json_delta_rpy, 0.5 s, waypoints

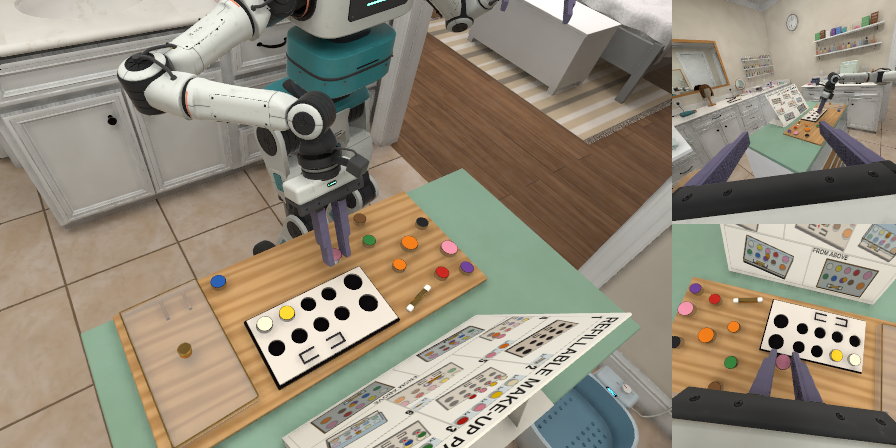R 485 -428 89, 39 -4 -92, -10 -99 0, 26. L 393 249 338, 49 -85 -19, -87 -49 -2, 128. Base. Camera 765 -779 706, -41 50 -76, 68 72 10

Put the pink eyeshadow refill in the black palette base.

{"right": {"position": {"x": 24.6, "y": -80.6, "z": -25.4}, "rotation": {"roll": -0.3, "pitch": -0.5, "yaw": -4.2}, "grip": 0.00}, "left": {"position": {"x": 0.1, "y": 0.0, "z": -0.1}}}
